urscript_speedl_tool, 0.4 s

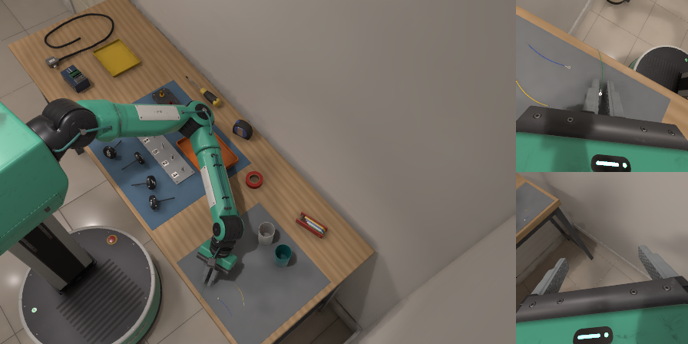R -460 1183 -57, 80 60 1, -3 5 -100, 110. L -99 1373 395, -30 81 -50, -86 0 51, 10. Camera 1389, 4 87 50, 100 -4 0

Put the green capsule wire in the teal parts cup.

speedl(in_tool([0.000, 0.000, 0.000, 0.00, 0.00, 0.00]), a=5) # right
rq_move(0) # right
speedl(in_tool([0.003, 0.000, -0.004, -0.01, 0.00, 0.01]), a=5) # left
rq_move(255) # left
